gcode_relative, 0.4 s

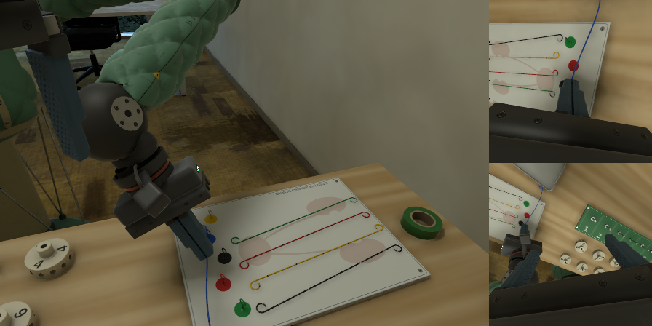R 828 -207 290, 0 0 -100, 0 -100 0, 110. L 833 -25 58, 47 14 -87, -63 -64 -44, 1. Camera 1032 -250 407, -42 71 -57, 86 52 1

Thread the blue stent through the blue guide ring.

T2 G91 G1 X-4.4 Y-4.8 Z1.0 A-5.2 B6.1 C-2.1 S3.8
